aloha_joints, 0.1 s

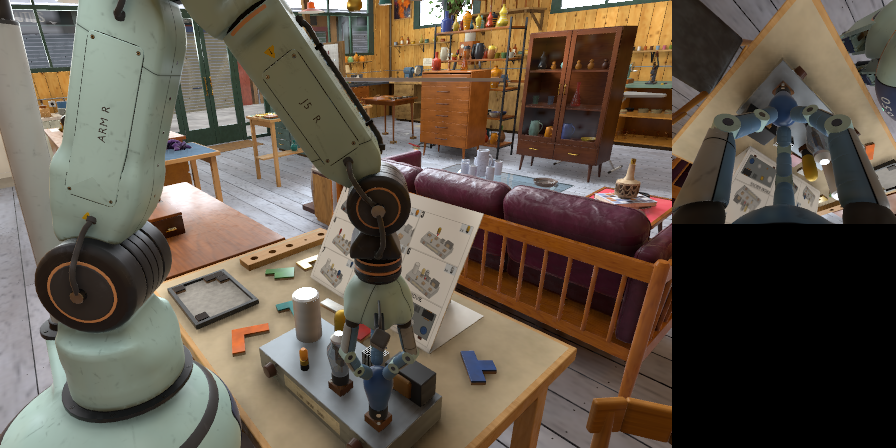R joints 40 11 134 5 33 -151, 259 -214 158, -1 1 -100, -31 95 1, 18, tips 0 -17 146, 15 8 147, -15 9 147. Torso joints 319. Base. Camera -53 -546 565, 56 74 -38, 78 -62 -5
[0.690, 0.189, 2.331, 0.085, 0.581, -2.644, 0.13, 0.000, -0.017, 0.146, 0.015, 0.008, 0.147, -0.015, 0.009, 0.147, 0.319, 0.000, 0.000, 0.000]

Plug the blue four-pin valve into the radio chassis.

[0.689, 0.217, 2.338, 0.090, 0.546, -2.648, 0.13, 0.000, -0.017, 0.147, 0.015, 0.009, 0.147, -0.015, 0.009, 0.147, 0.319, 0.000, 0.000, 0.000]
